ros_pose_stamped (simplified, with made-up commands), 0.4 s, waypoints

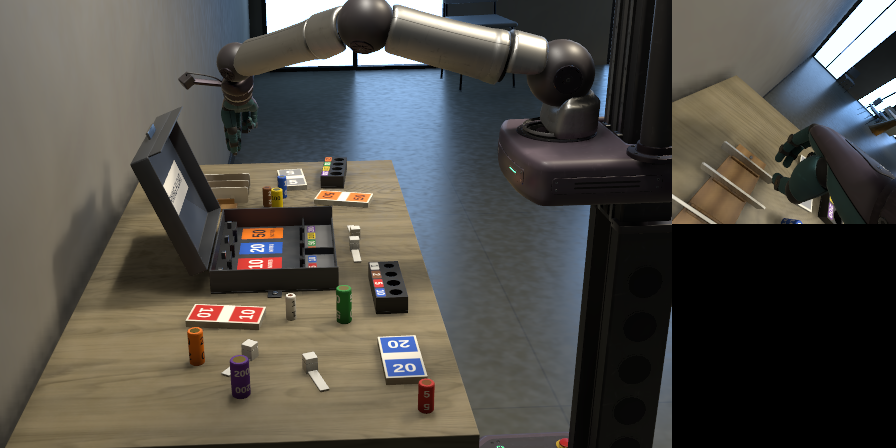R 661 -360 108, -1 0 -100, 7 -100 0, 14, tips 15 33 124, 24 62 125, 6 62 125, -10 40 66, -21 39 59. Base. Camera 529 1523 671, -4 -93 -37, -100 5 -1
pose: {position: {x: 0.6615, y: -0.3599, z: 0.1084}, orientation: {x: -0.999, y: -0.034, z: 0.003, w: 0.002}}
gripper: {position: 0.0145}
thumb: {thumb_x: 0.0152, thumb_y: 0.0327, thumb_z: 0.1237}
index: {index_x: 0.0236, index_y: 0.0622, index_z: 0.1251}
middle: {middle_x: 0.0065, middle_y: 0.0623, middle_z: 0.1249}
ring: {ring_x: -0.0102, ring_y: 0.0402, ring_z: 0.0658}
little: {little_x: -0.0211, little_y: 0.0388, little_z: 0.0589}
base: {forward: 0.0000, left: 0.0000, turn_left: 0.000}

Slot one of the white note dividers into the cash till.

pose: {position: {x: 0.6716, y: -0.3658, z: 0.0697}, orientation: {x: -1.000, y: 0.001, z: -0.001, w: 0.001}}
gripper: {position: 0.0180}
thumb: {thumb_x: 0.0151, thumb_y: 0.0304, thumb_z: 0.1244}
index: {index_x: 0.0237, index_y: 0.0639, index_z: 0.1254}
middle: {middle_x: 0.0060, middle_y: 0.0638, middle_z: 0.1254}
ring: {ring_x: -0.0106, ring_y: 0.0403, ring_z: 0.0661}
little: {little_x: -0.0205, little_y: 0.0386, little_z: 0.0592}
base: {forward: -0.0002, left: 0.0001, turn_left: 0.000}
